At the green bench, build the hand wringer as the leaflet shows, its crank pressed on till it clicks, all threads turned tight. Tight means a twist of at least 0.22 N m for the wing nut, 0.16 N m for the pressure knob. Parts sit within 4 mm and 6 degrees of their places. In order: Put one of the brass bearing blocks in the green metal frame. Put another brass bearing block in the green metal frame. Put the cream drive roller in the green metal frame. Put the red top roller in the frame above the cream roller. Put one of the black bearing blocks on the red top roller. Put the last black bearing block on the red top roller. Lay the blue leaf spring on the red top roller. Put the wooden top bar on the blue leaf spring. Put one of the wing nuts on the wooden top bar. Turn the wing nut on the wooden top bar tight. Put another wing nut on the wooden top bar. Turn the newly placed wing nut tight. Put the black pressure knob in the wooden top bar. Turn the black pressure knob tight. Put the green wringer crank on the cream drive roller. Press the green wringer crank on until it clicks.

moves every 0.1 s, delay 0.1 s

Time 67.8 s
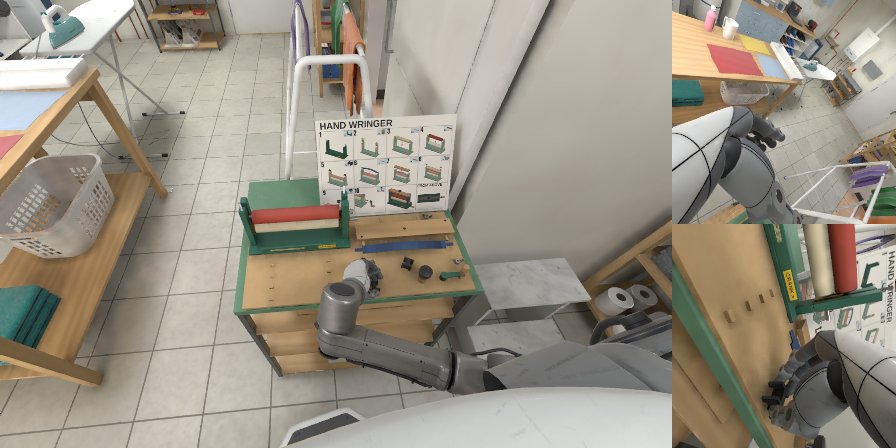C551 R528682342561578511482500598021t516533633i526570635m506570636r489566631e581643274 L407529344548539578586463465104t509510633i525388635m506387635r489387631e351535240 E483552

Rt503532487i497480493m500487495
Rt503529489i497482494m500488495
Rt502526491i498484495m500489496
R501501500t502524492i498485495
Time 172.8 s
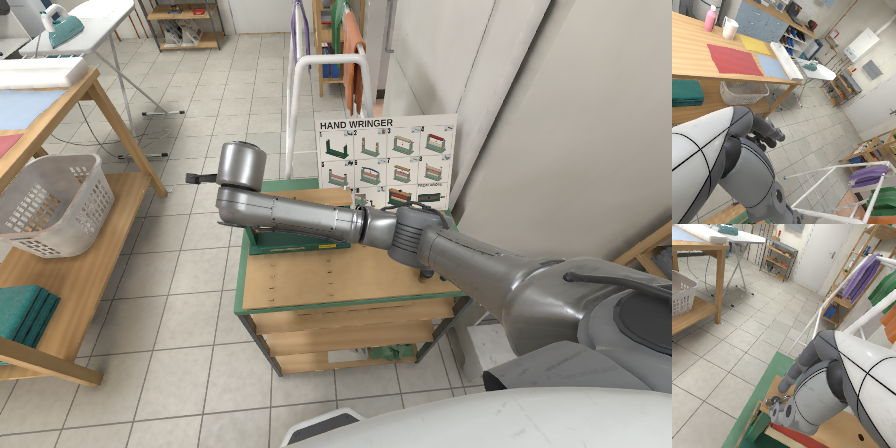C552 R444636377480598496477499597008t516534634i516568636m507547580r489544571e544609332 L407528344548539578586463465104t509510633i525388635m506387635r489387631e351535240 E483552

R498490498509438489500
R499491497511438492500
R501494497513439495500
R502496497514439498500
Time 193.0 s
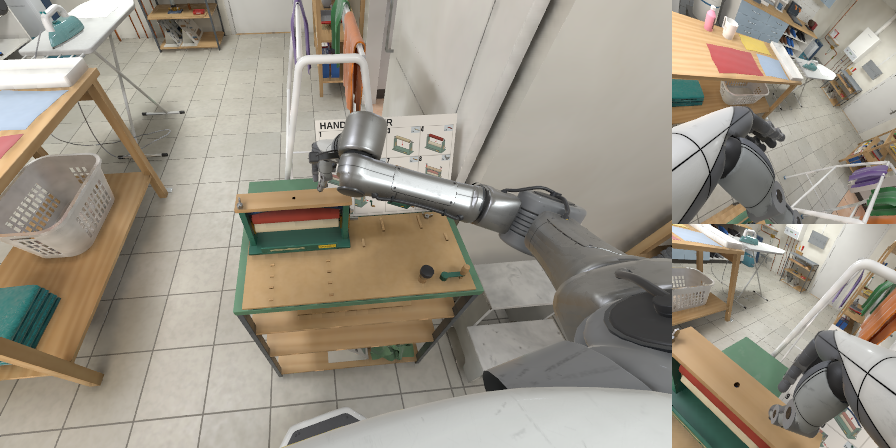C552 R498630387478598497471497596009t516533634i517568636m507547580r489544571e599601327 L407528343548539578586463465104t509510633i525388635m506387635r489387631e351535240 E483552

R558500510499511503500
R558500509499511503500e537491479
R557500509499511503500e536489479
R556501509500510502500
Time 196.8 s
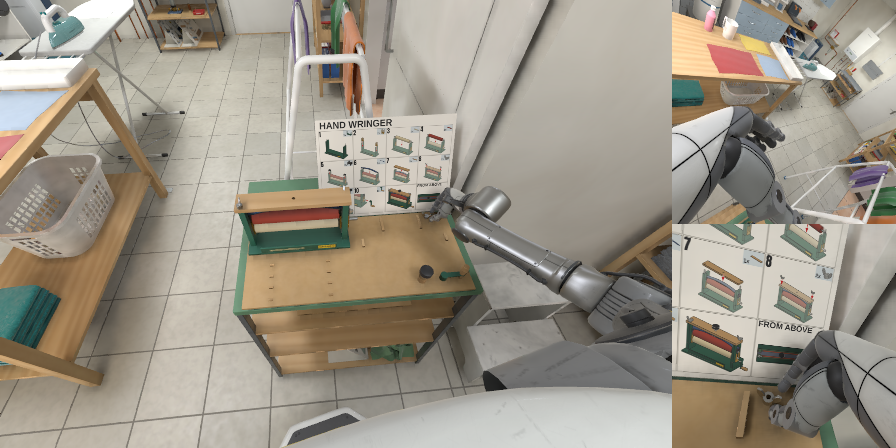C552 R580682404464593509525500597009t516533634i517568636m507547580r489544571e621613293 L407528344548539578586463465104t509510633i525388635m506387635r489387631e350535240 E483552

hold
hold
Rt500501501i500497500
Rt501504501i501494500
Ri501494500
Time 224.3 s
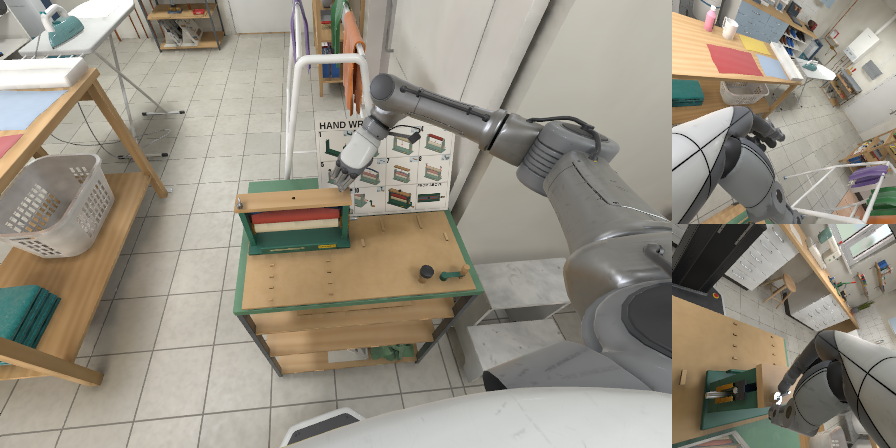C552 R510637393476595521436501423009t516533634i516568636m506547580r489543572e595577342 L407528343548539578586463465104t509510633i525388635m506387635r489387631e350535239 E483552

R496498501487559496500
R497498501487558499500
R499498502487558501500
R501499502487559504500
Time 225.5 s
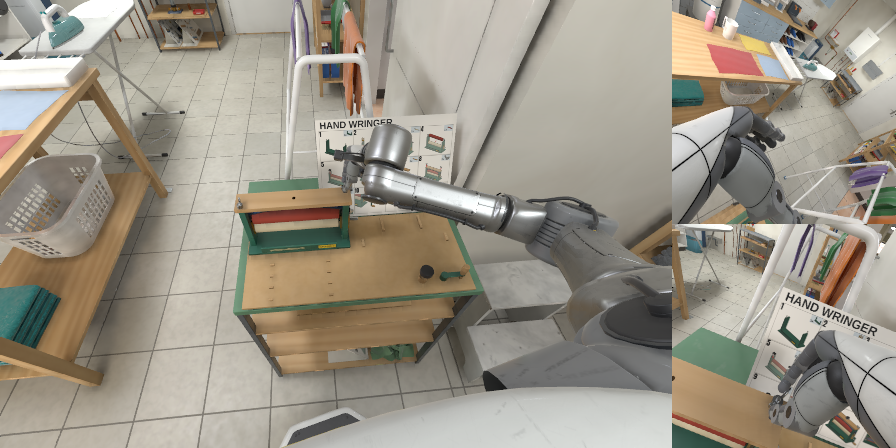C552 R510637393471596502506500600008t516533634i517567635m506547580r489543572e601605324 L407528343548539578586463465104t509510633i525388635m506387635r489387631e351535240 E483552

hold
hold
R502500499500500499500
Ri499500500
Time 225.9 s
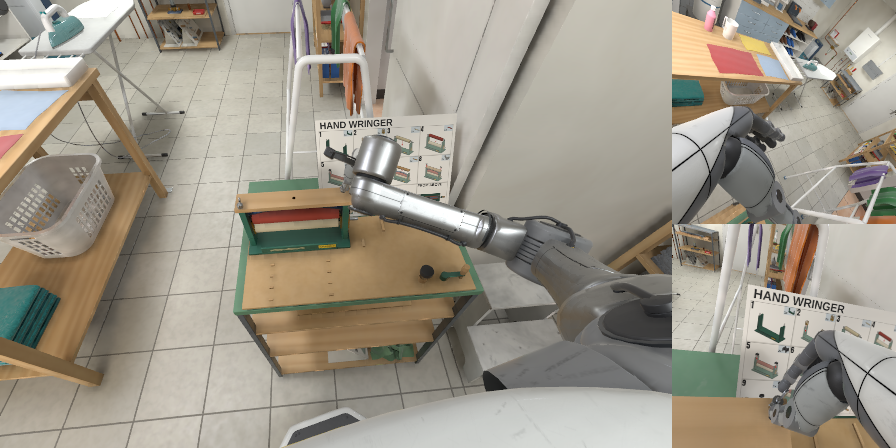C552 R510637393467594510529500596008t516533634i517568635m506548580r489543572e596611321 L407528344548539578586463465104t509510633i525388635m506387635r489387631e351535240 E483552

R501498499500493498500
R500495500499481495500
R499493501499465491500
R499491502500450488500
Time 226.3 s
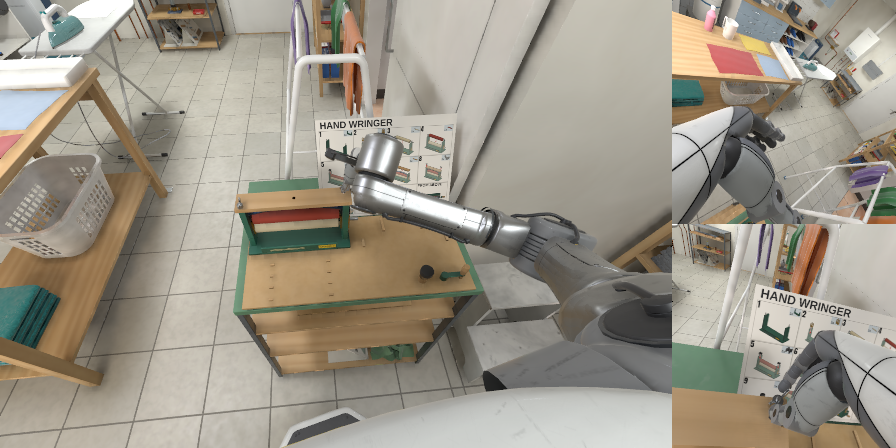C552 R510637393469595506518500598008t516533634i516568635m506548580r489543572e598608322 L407528344548539578586463465104t509510633i525388635m506387635r489387631e351535240 E483552

R499490501503442487500e523445523
R499489501506440487500
R498490499509439489500
R498491498511439491500
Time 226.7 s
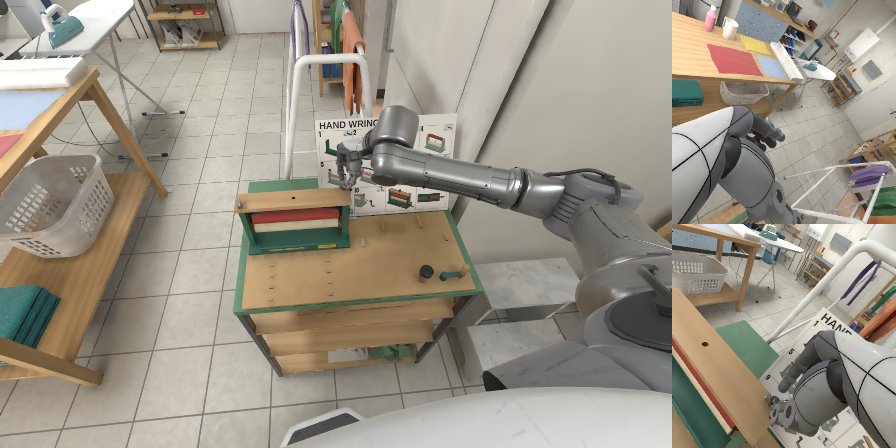C552 R509634393493600494437500578008t516533634i516568635m506547580r489543572e607583333 L407528343548539578586463466104t509510633i525388635m506387635r489387631e350535240 E483552

R500493497512440494500
R501495497513441496500
R502497497514441499500
R502498497514441502500
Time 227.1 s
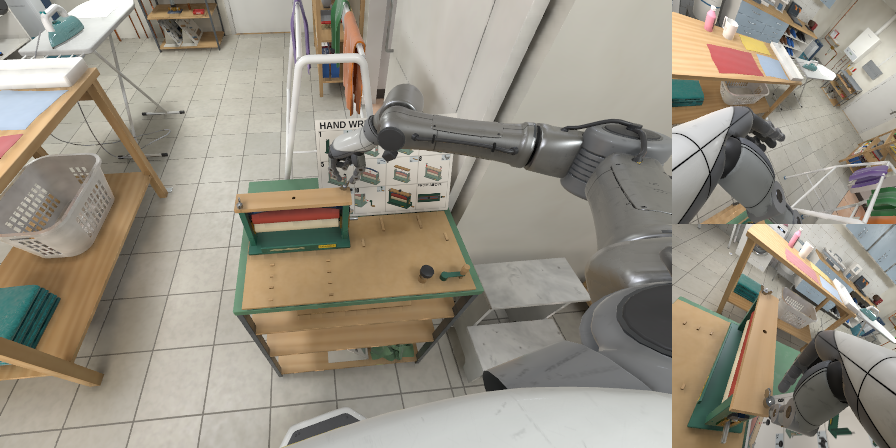C552 R510633393501599511400501505008t516533634i516568635m506547580r489543572e605571338 L407528343548539578586463465104t509510633i525388635m506387635r489387631e351535240 E483552

R503498498513441505500
R503498498512440508500
R504499499510439510500
R504500501507439512500
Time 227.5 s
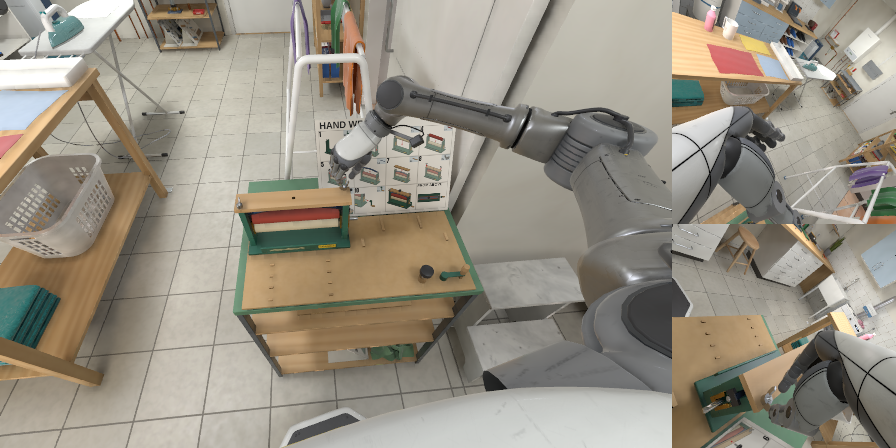C552 R510632393478595523429500429008t516533634i516568635m506547580r489543572e597574342 L407528343548539578586463466104t509510633i525388635m506387635r489387631e351535240 E483552

R503501502505444512500i501500500
R501505501502455511500
R500509500500476506500
R499512497500502499500i499500500
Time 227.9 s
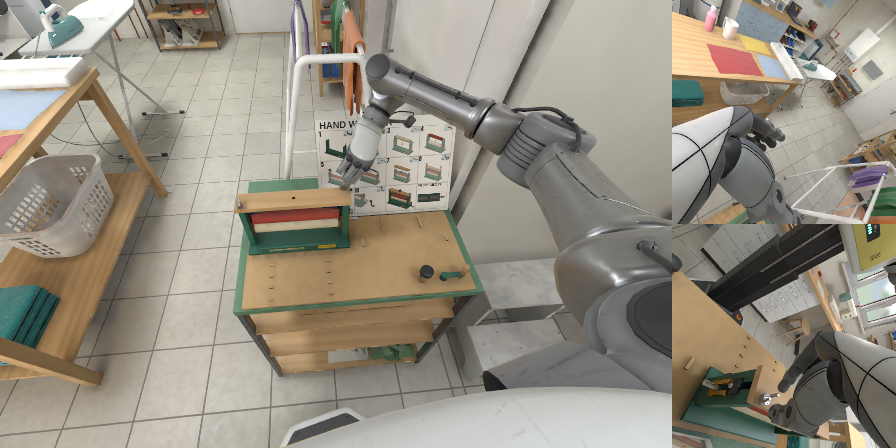C552 R511633393454588506487500401008t516533634i517568635m506547580r489543572e584576346 L407528343548539578586463466104t509510633i525388635m506387635r489387631e351535239 E483552

R499510496499527492500e520503493
R500504495497546488500e536499489
R499499496494557487500e540496486
R497497497491560489500e535494487
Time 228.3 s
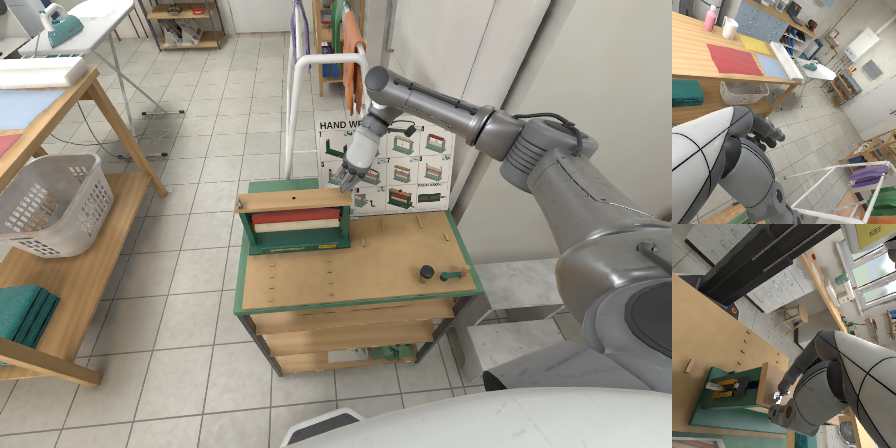C552 R510638393464592515461500408009t516533634i517568635m506547580r489543572e590577344 L407528343548539578586463465104t509510633i525388635m506387635r489387631e351535239 E483552

R496497499489561492500
R496498500488560495500
R497498501487559498500
R499498502487558501500i500499500
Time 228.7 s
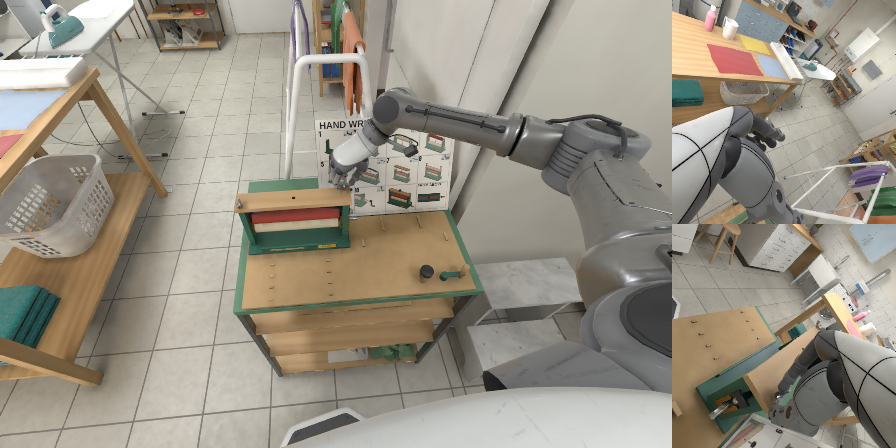C552 R510638393495598518405501468009t516533634i517568636m506547580r489543572e602574339 L407528343548539578586463465104t509510633i525388635m506387635r489387631e351535240 E483552

R500499502487559503500
R501499502487560506500
R502499501488560509500i499499500
R504500501491561511500
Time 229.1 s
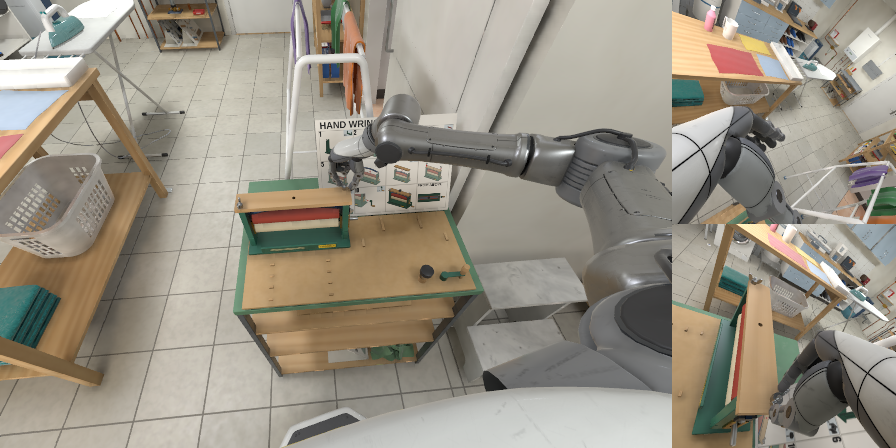C552 R510637393500600498412501548008t516533634i517568636m506547580r489543572e606579335 L407528344548539578586463465104t509510633i525388635m506387635r489387631e351535240 E483552

R504500500493561513500
R504501498496561514500
R504501497498558514500
R504501497501547511500
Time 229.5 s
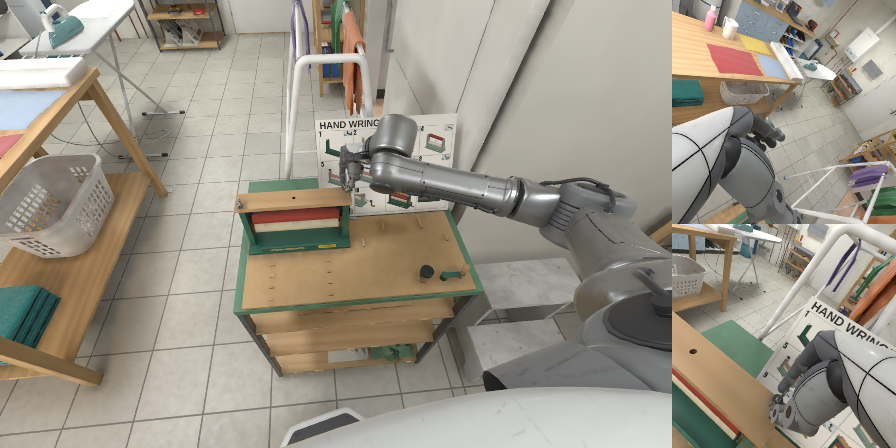C552 R510637393478597495479500598008t516533634i516567636m506547580r489543572e604597327 L407528343548539578586463465104t509510633i525388635m506387635r489387631e351535240 E483552

R503501497501534508500i499500499
R502500498501518503500
hold
hold
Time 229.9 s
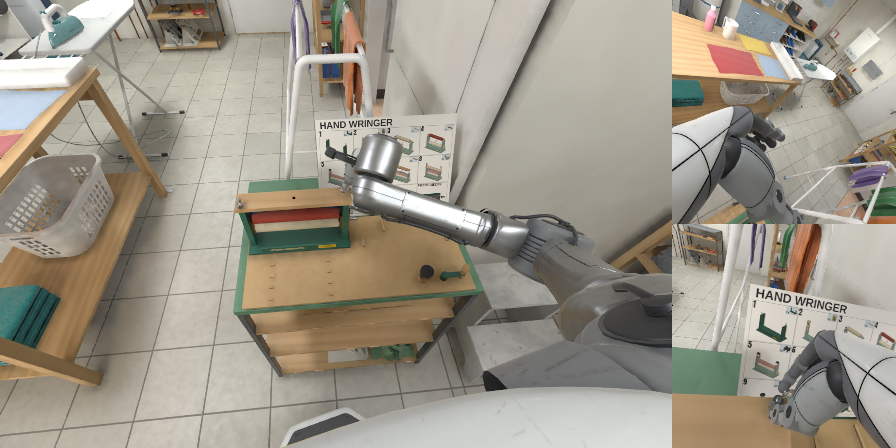C552 R510637393467594509529501596008t516533634i517567635m506547580r489543572e596610321 L407528344548539578586463465104t509510633i525388635m506387635r489387631e351535240 E483552

hold
R501497500500488497500i499501500
R500494501499474494500e518474511
R500491502500458490500e525458518
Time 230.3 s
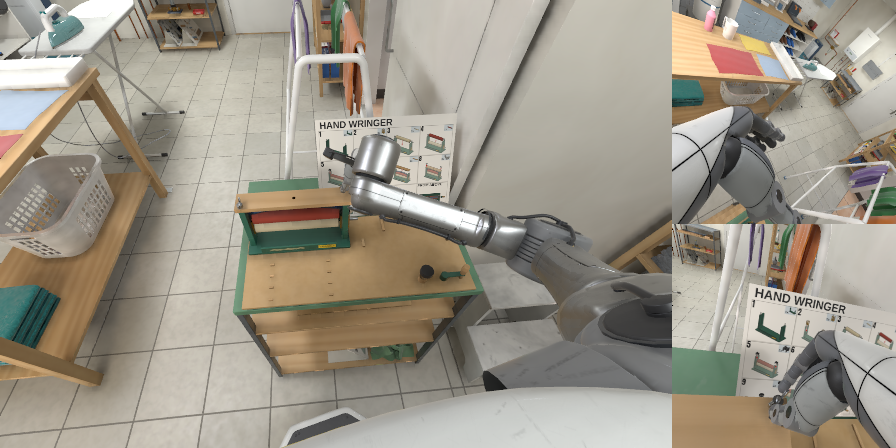C552 R510637393469595506519500598008t516533634i517567635m506548580r489543572e599606323 L407528343548539578586463465104t509510633i525388635m506387635r489387631e351535240 E483552

R499490501501446487500e524448522
R498490501504440486500i500501500e519444523
R498489500507439487500e511446522
R499490498510439490500
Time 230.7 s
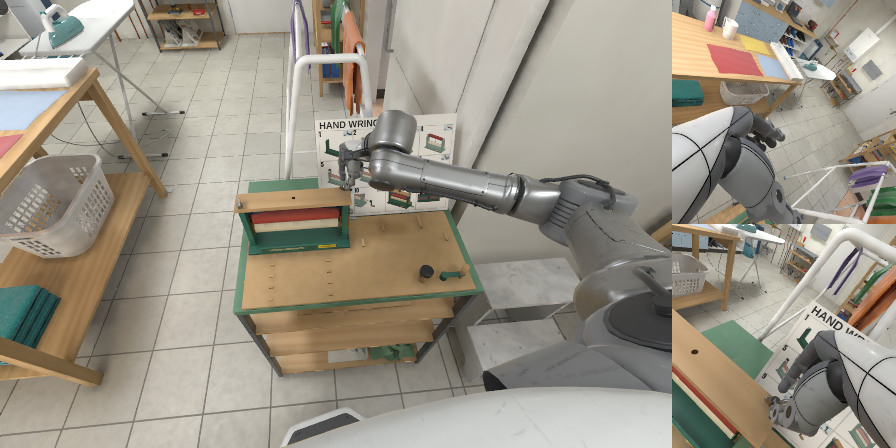C552 R509635393490599493447500585008t516534634i517567635m506548580r489543572e606585332 L407528344548539578586463465104t509510633i525388635m506387635r489387631e350535240 E483552

R499492497511439492500
R500494497513440495500
R501496497513441498500
R502498497514442501500
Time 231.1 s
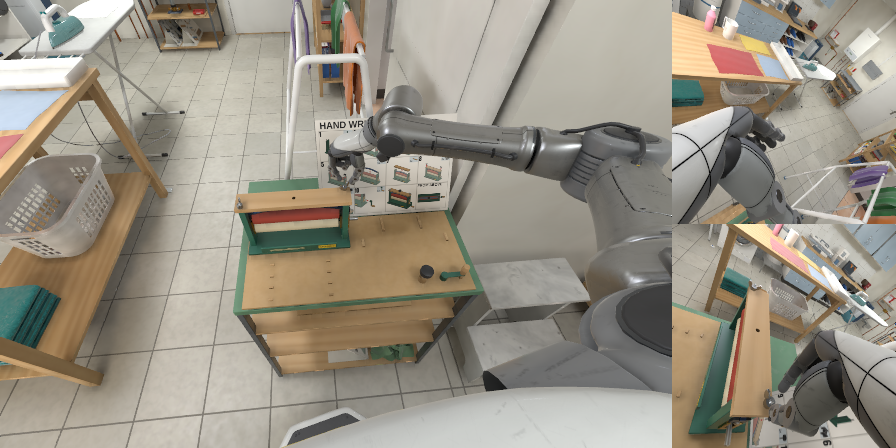C552 R510633393502600508401500517008t516534634i517567635m506548580r489543572e606571338 L407528343548539578586463465104t509510633i525388635m506387635r489387631e351535240 E483552

R502498497514442503500
R503499498513441506500
R504499499511439508500
R504499500509439511500
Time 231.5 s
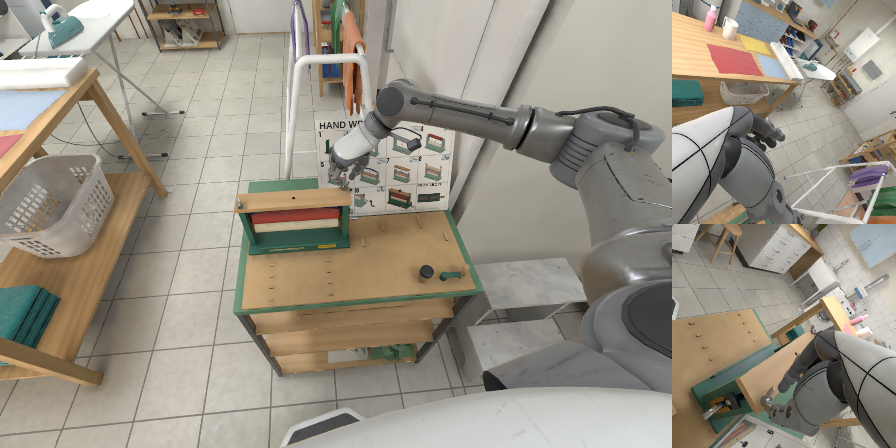C552 R510633393483596523421500439008t516534634i517567635m506548580r489543572e599573341 L407528343548539578586463466104t509510633i525388635m506387635r489387631e351535240 E483552

R503500501507440513500
R502503501504448512500
R501507501501461509500
R500510499500486502500
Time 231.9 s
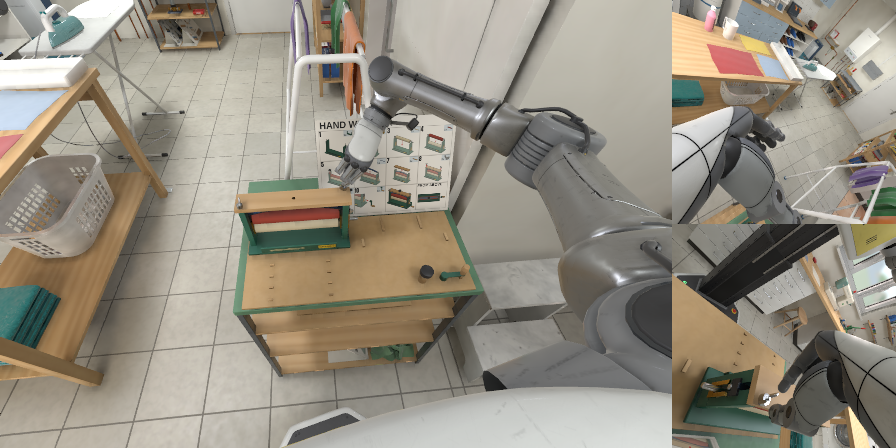C552 R510633393456589510479500402008t516534634i517567635m506548580r489543572e586575345 L407528343548539578586463466104t509510633i525388635m506387635r489387631e351535240 E483552

R499512497499512496500e504503498
R500508496498536490500
R499502496496551488500
R498498496493559488500
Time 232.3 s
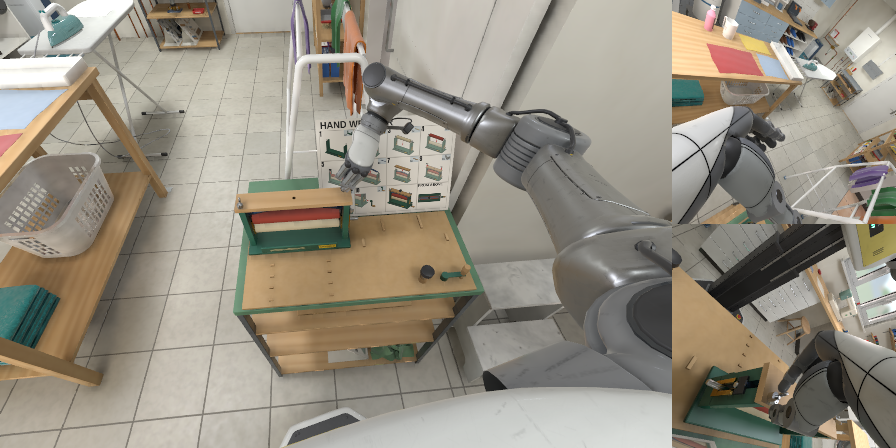C552 R510637393460591511472500404008t516533634i517568635m506548580r489543572e587576345 L407528343548539578586463465104t509510633i525388635m506387635r489387631e351534239 E483552

R497498497490561490500e532492488
R496498499489559493500i499500501
R496498500488557496500
R498498501487556499500
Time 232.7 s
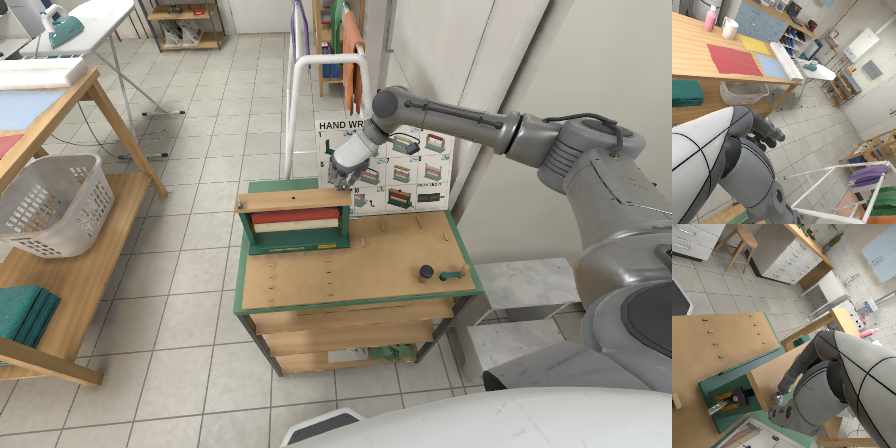C552 R510638393494598518406501465009t516533634i517568636m506547580r489543572e602573339 L407528343548539578586463465104t509510633i525388635m506387635r489387631e351535240 E483552

R499498502487557501500e511518488
R500499502487558504500i500499500
R501499502488560507500
R503499502489561509500e501542480
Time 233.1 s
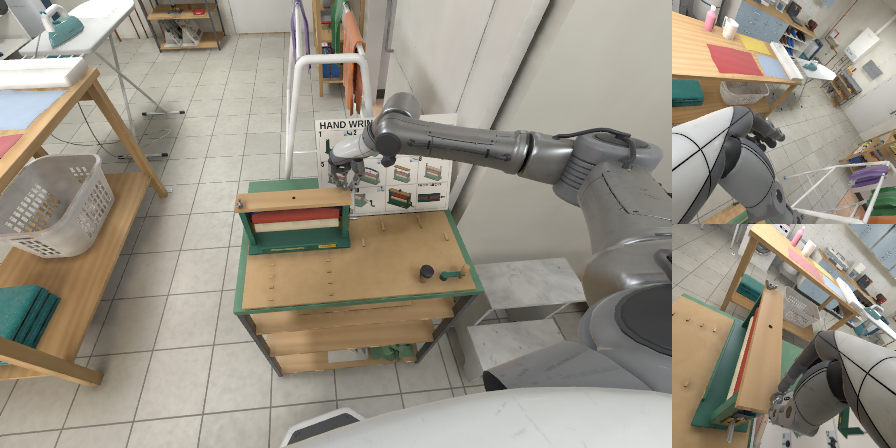C552 R510637393500600499410501544008t516533634i517568636m506547580r489543572e606581334 L407528343548539578586463465104t509510633i525388635m506387635r489387631e351535240 E483552

R504500501491561511500i499499499
R504501499494561513500
R504501498497561514500
R504501497499555513500
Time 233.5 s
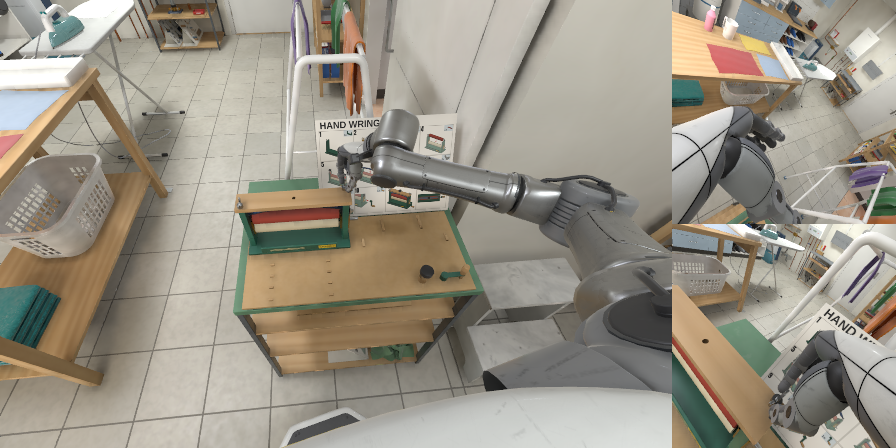C552 R510637393482598493465501593008t516533634i516567635m506547580r489543572e605596327 L407528343548539578586463465104t509510633i525388635m506387635r489387631e351535240 E483552

R503501497501544510500
R503501497502528506500
R502500498501513502500
hold
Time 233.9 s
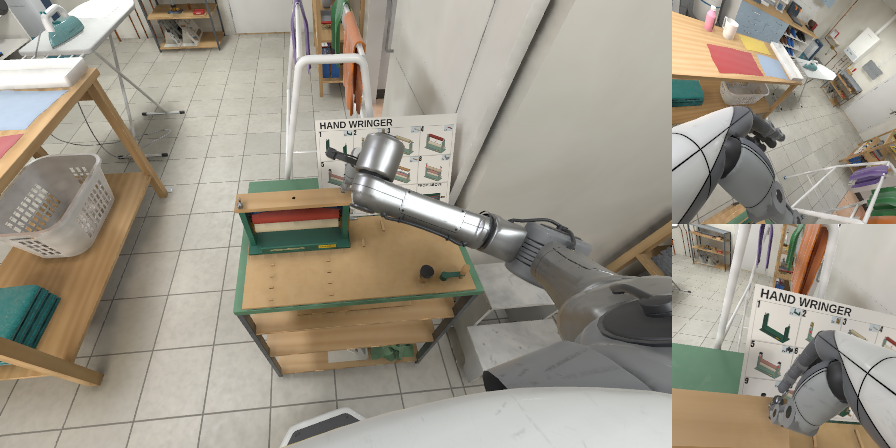C552 R510637393467594509526500597008t516533634i517567635m506547580r489543572e595613320 L407528344548539578586463465104t509510633i525388635m506387635r489387631e351535240 E483552

hold
hold
R501497500500488497500i499501500e509487507
R500494501499475494500
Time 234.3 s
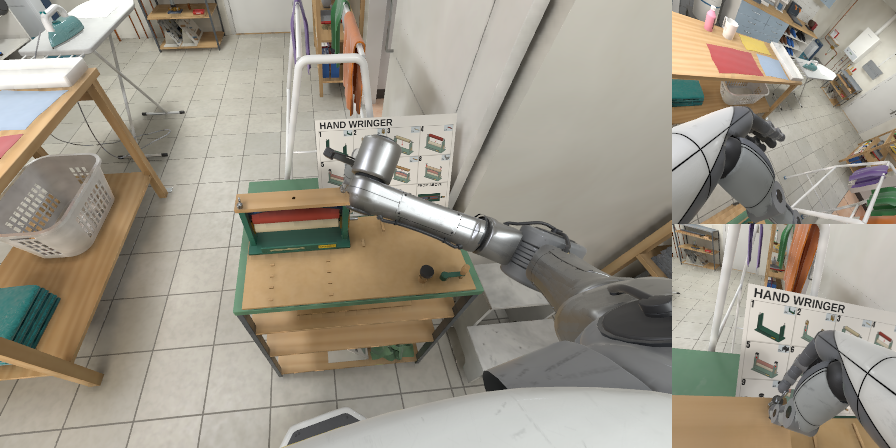C552 R510638393467594509528500596008t516533634i517567635m506547580r489543572e596612320 L407528343548539578586463465104t509510633i525388635m506387635r489387631e351535240 E483552

R500492502500458490500
R499491501501446487500
R499490501504440486500i500501500
R498489500507439487500
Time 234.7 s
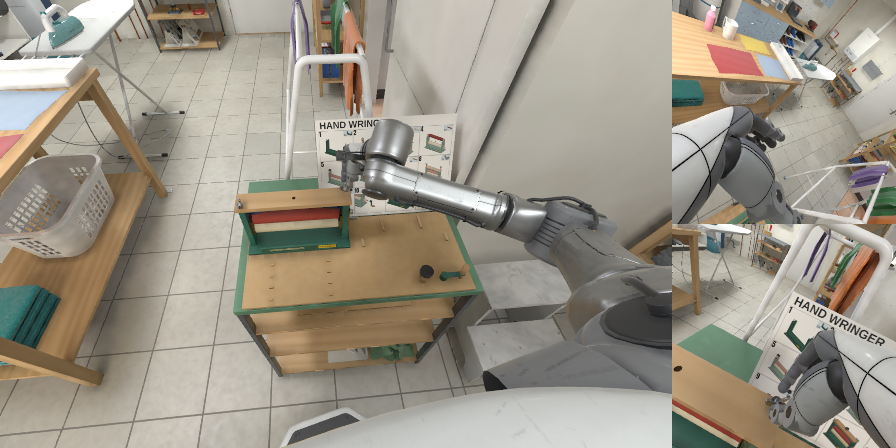C552 R509635393483598494467500594008t516534634i516567635m506548580r489543572e605594329 L407528344548539578586463465104t509510633i525388635m506387635r489387631e350535240 E483552

R498490498510439490500
R499491497512439492500
R500494497513439495500
R501496497514439497500
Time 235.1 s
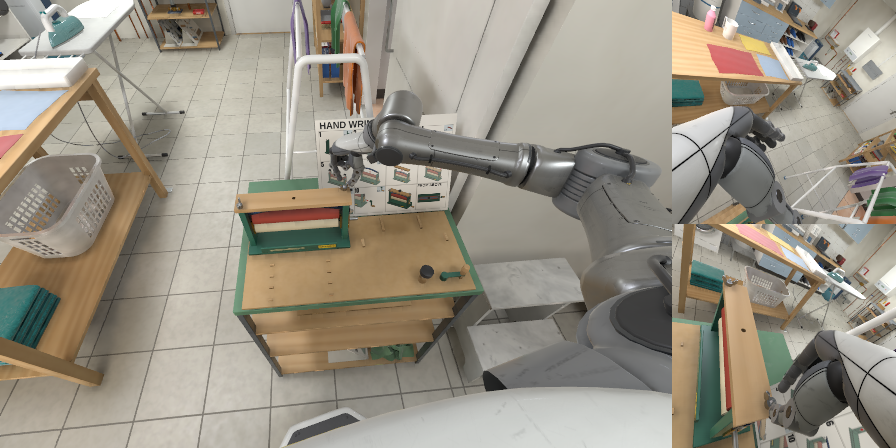C552 R510633393500600500411500546008t516534634i517568635m506548580r489543572e607580334 L407528343548539578586463465104t509510633i525388635m506387635r489387631e351535240 E483552

R503498497514440501500
R503499497513441503500
R504499498512441507500
R504499498511439509500
